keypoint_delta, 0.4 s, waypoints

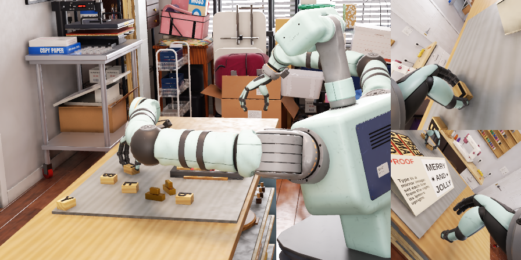R 181 497 2106, 0 100 0, -99 0 11, 53, tips 13 6 104, 18 72 105, 3 72 106. L -207 585 1811, 0 100 0, 66 0 -75, 38, tips 12 -12 105, 18 -63 106, 4 -62 105. Base. Camera 617, -1 26 97, 100 3 0

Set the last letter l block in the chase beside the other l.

R500500500504500499495500500t500500500i500500500m500500500 L511489498489500514509500487t501488498i500507498m500503499 B500500500
